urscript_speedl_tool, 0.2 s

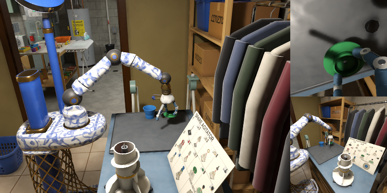R 129 710 1370, 11 99 10, 70 -15 70, 107, tips 0 -112 126, 35 18 150, -29 15 149. Base. Camera 803, -2 39 92, 100 4 0

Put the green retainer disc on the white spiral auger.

speedl(in_tool([-0.094, -0.220, -0.116, -0.01, -0.03, 0.17]), a=5)
rq_move(90)
set_thumb([0.000, 0.000, 0.000])
set_index([0.000, 0.000, 0.000])
set_middle([0.000, 0.000, 0.000])
set_base([0.000, 0.000, 0.00])
